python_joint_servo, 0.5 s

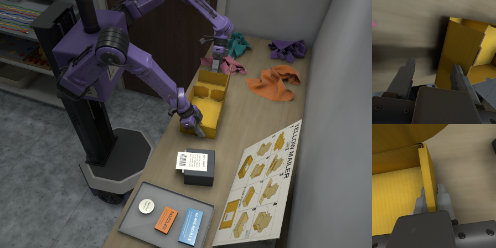R joints 141 6 17 115 -99 -23 114, 550 -170 825, 53 -3 -85, -5 -100 0, 13. L joints 118 44 52 89 -23 -72 41, 551 170 890, -2 -47 -88, -6 -88 47, 60. Torso joints 653. Base. Camera 634 -915 1766, -13 63 -76, 98 22 1
right.servo_j([2.460, 0.101, 0.290, 2.012, -1.724, -0.398, 1.986])
right.gripper.move(0.013)
left.servo_j([2.055, 0.772, 0.914, 1.554, -0.393, -1.251, 0.717])
left.gripper.move(0.060)
torso.move(0.653)
base.move(0.000, 0.000, 0.000)

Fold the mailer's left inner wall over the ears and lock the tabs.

right.servo_j([2.440, 0.112, 0.300, 2.010, -1.806, -0.426, 2.070])
right.gripper.move(0.009)
left.servo_j([1.991, 0.670, 0.981, 1.562, -0.373, -1.116, 0.734])
torso.move(0.652)
